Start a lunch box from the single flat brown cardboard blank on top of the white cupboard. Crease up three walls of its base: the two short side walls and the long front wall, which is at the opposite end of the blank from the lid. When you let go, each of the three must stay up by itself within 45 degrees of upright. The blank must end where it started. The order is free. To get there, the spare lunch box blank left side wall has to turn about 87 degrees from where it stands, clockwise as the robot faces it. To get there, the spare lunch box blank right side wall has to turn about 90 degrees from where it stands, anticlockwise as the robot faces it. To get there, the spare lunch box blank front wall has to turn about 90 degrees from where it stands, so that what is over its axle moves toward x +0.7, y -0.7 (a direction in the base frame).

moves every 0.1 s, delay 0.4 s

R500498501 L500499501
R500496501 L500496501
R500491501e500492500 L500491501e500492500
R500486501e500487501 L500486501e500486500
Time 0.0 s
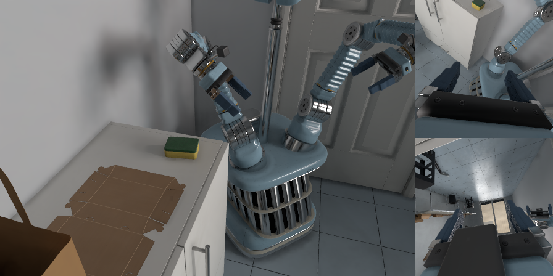C536 R523614449572562468541500591094e493609540 L620613483416554492482487597094e649602562

R500486501e500486501 L500486501e500485501
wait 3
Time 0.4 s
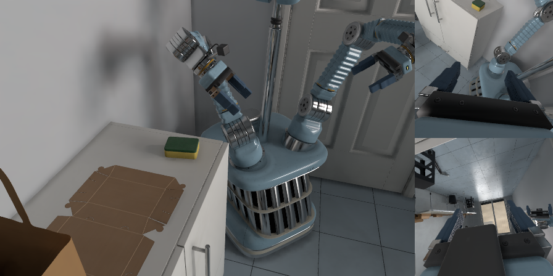C536 R523611449572562468541500591094e493606540 L620610483416554492482487597094e648600562

hold
R489502487498496504500
R479506474495492509500
R475509468494488513500
R478508472493487515500
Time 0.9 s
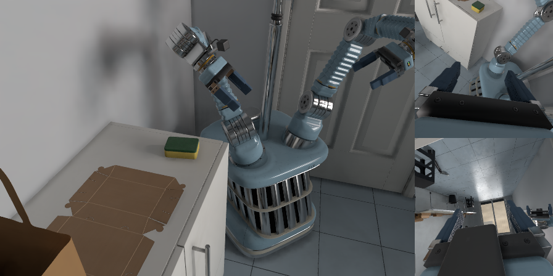C536 R523609449572562468541500591094e493605540 L620609483416554492482487597094e648598562

R479507476493487515500
R479506476492487515500
R479506476492487515500
R480505475492487515500
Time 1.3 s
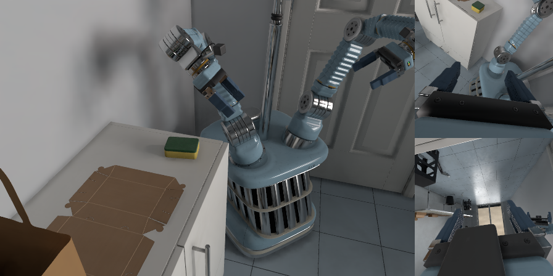C536 R516612440567568472530509595094e493602527 L620609483416554492482487597094e648598562

R479505475493487516500
R479505475493487516500
R478505475493486516500
R479505475492486515500
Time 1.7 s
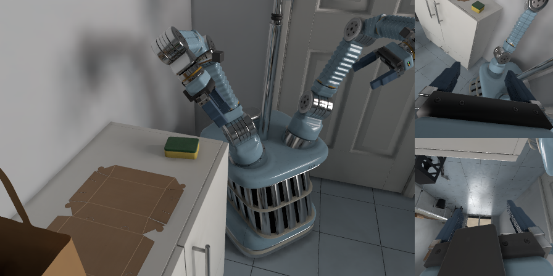C536 R508615431557578476510522597094e495600514 L620609483416554492482487597094e648598562

R479505475492487515500
R479505475492487515500
R479505475493487515500
R479504475493487515500
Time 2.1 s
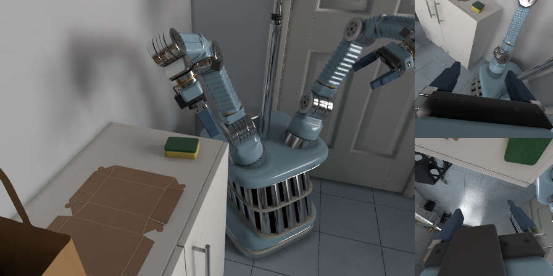C536 R500617421544587478487530594094e499600500 L620609483416554492482487597094e648598562

R480504476492487515500
R480504477492487515500
R481504477492487515500
R481505477492487516500
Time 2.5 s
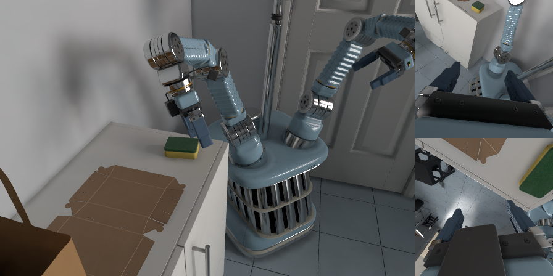C536 R491620412531592477464534587094e503602489 L620609483416554492482487597094e648598562

R482505478492487516500
R483504480492487515500
R484504481493487515500
R485504481492487515500
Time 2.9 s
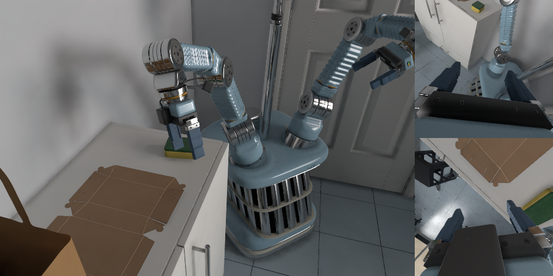C536 R484622402517594472443533576094e505604482 L620609483416554492482487597094e648598562

R486504483492487515500
R487504484492487515500
R488504486492487515500
R489505487492487515500
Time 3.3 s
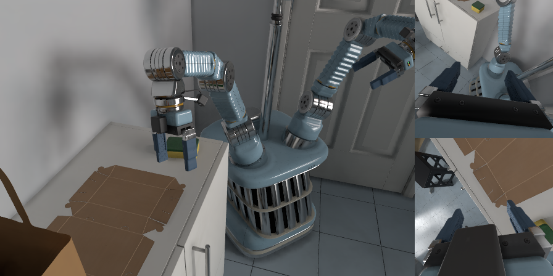C536 R477625395503594465425525561094e505605480 L620609483416554492482487597094e648598562

R491505489492487515500
R493504491493487515500
R497502495495491510500
hold
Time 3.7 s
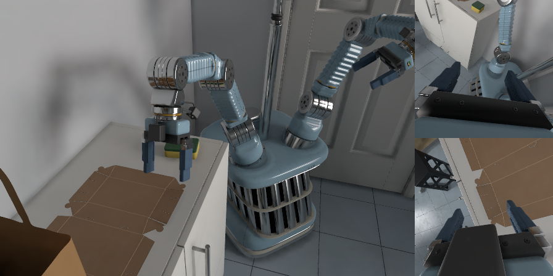C536 R472627388492590456412514545094e505603483 L620609483416554492482487597094e648598562

R499498501
hold
R500498501
hold
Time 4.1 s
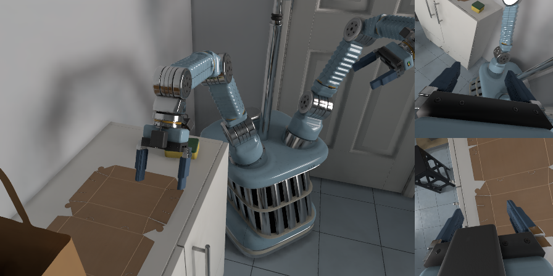C536 R469629385485584448405502531094e504602488 L620609483416554492482487597094e648598562

hold
R501497502
R501496502
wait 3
R494504502
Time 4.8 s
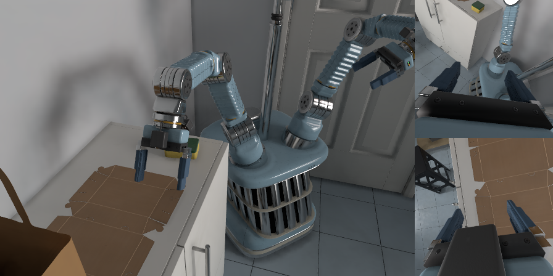C536 R469629385485584448405502531094e504602488 L620609483416554492482487597094e648598562

R490512503
R490524503500500501500
R496532502
R500532502500499502500
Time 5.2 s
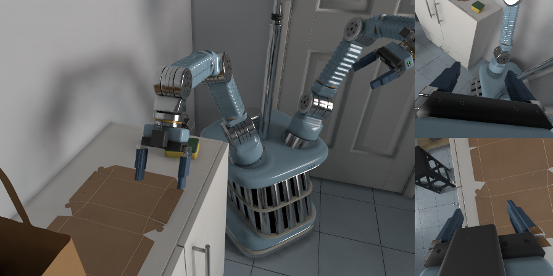C536 R469629385485584448405502531094e504602488 L620609483416554492482487597094e648598562

R501525502
R500518502
R500513501
R500509501
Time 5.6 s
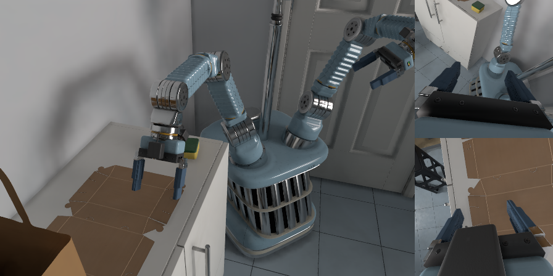C536 R466640385484584448405501531094e503601491 L620609483416554492482487597094e648598562

R500507501
R501506501501500499500
R500506501
hold
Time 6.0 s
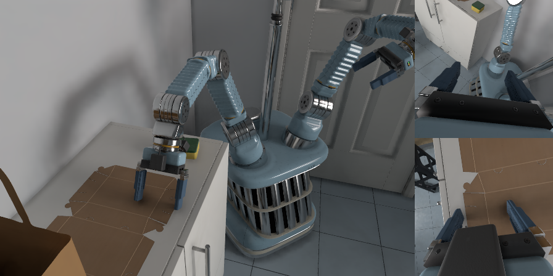C536 R466646386483583447405500530094e502601492 L620609483416554492482487597094e648598562

hold
R499508502501500498497
R497509503501501498494
hold
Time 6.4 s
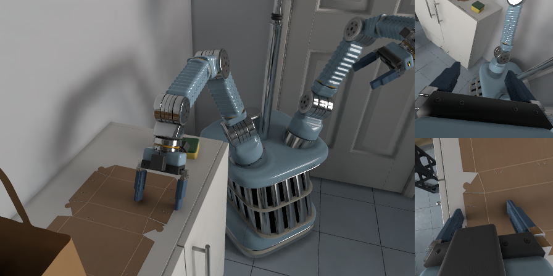C536 R466646386483583447405500530094e502601492 L621609483416554492482487597094e648598562

R499509502501501497495
R499509502
R499508502501500494500
R498506502500500489500
R498503502498500484490
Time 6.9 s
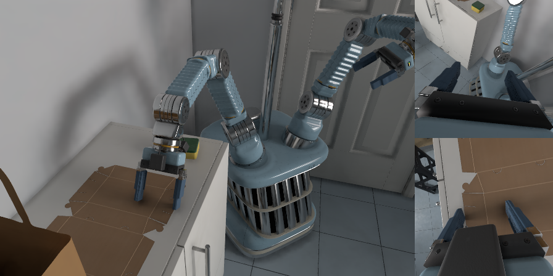C536 R466646386483583446405500530089e502601492 L621609483416554492482487597094e648598562

R497504502498500486500
R497505502499501489497
R497506502499501490500
R496505502499501489495
R496506502499501490500
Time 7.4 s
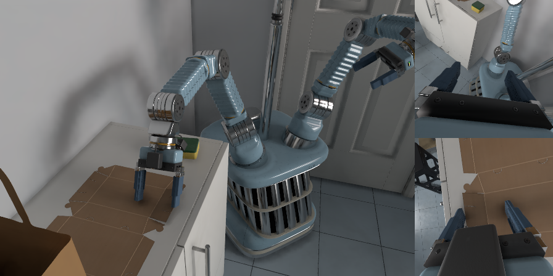C536 R466645386493582444405512529084e501601492 L621609483416554492482487597094e649598562

R497507502500501492500
R497507502500501492500
R497507502500501491495
R497507502501501492500
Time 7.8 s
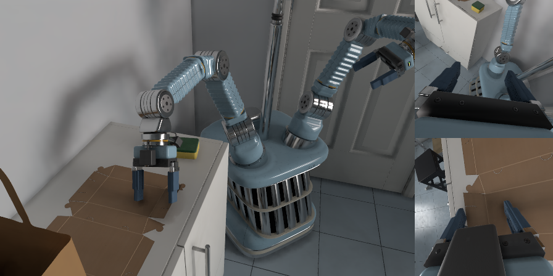C536 R465643386502580441407523528082e501602491 L621609483416554492482487597094e649598562

R498508502501501493500
R498508502501501493500
R498508502501501492494
R498508502501501493500
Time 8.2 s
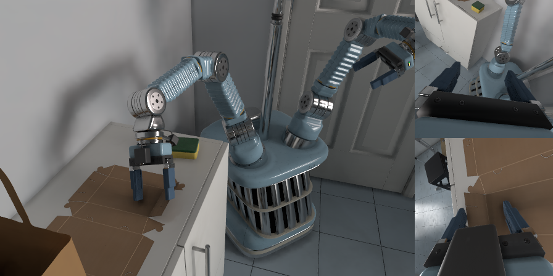C536 R464642386509578438409532527079e500602491 L621609483416554492482487597094e648598562

R498508502501501494500
R498509502501501494500
R498508502501500493494
R498509502502500493500
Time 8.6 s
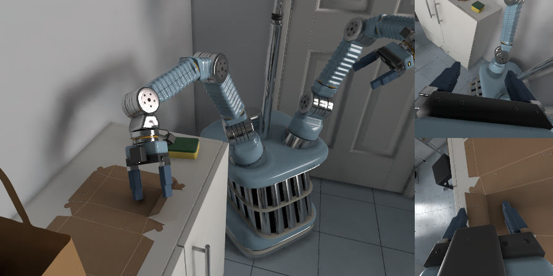C536 R463642387514576436412539527076e500603490 L621609483416554492482487597094e648598562

R500508501502500494500
R500508501501500493500
R501508501501500494505
R505509500503501501500
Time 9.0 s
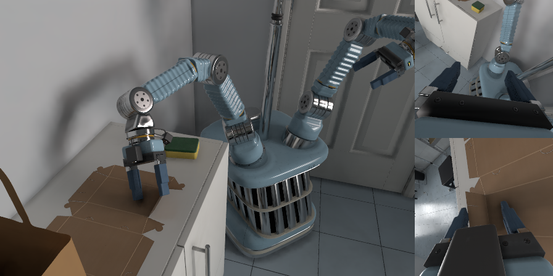C536 R462642387519573435415545526068e499603489 L621609483416554492482487597094e648598562

R509511498506501510511
R512513498508501515500
R510515498508500516511
R510515499508500516500
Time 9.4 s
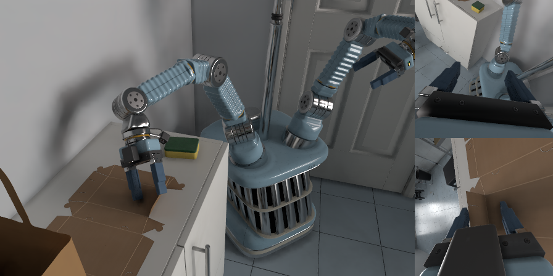C536 R462641387523571434417549525069e499604488 L621609483416554492482487597094e648598562

R506516500508500516500
R506516500507500515500
R505515501506500514500
R504512501505500508500
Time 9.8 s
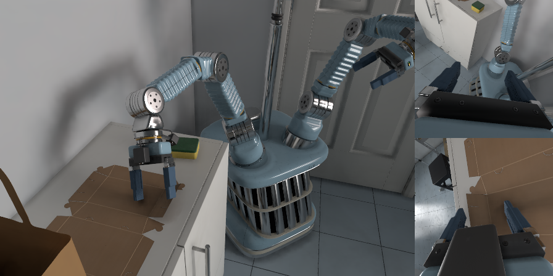C536 R466643386504580440408527529087e501602492 L621609483416554492482487597094e649598562

hold
hold
R502507501501500497500
hold
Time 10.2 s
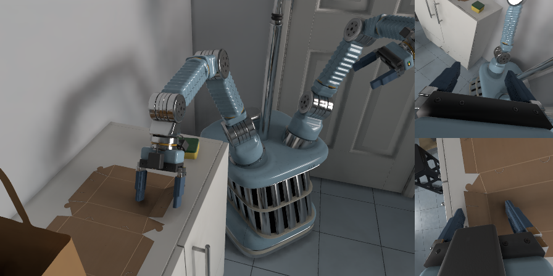C536 R467646385484583446405502531089e502601492 L621609483416554492482487597094e648598562

hold
R499508502501499497493
R496509503501499497488
R497509503
R498509502501500496494
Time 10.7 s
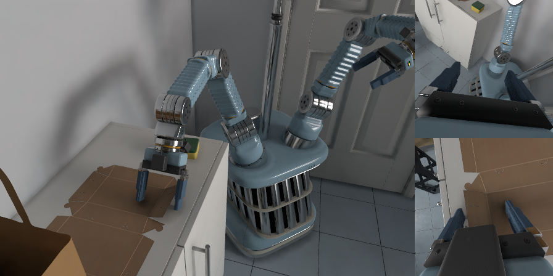C536 R467646385483583447405500531089e502601492 L621609483416554492482487597094e648598562

R498506502500500490500
R496504503498500483492
R495503503497500481500
R494504503497500482493
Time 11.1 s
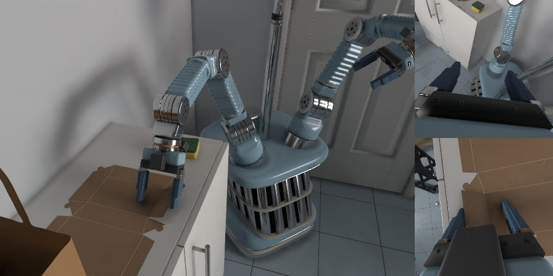C536 R466646386484583446405500530077e502601493 L621609483416554492482487597094e649598562

R493505503497500485500
R493505503498500486493
R493506503498501487500
R493507503499501488493
